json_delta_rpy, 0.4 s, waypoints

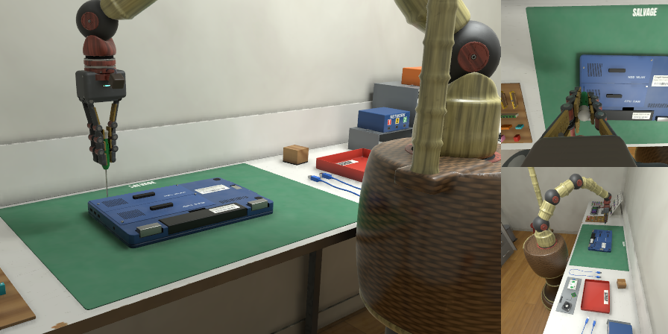R 548 512 163, 0 -1 -100, 2 -100 1, 13. Base. Camera -498 965 448, 74 -61 -27, -63 -78 2

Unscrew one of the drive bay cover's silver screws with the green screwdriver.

{"arm": {"position": {"x": 18.4, "y": -1.6, "z": -2.0}, "rotation": {"roll": 0.1, "pitch": -0.4, "yaw": -49.7}, "grip": 0.00}, "base": {"forward": 0.2, "left": 0.1, "turn_left": 0.0}}
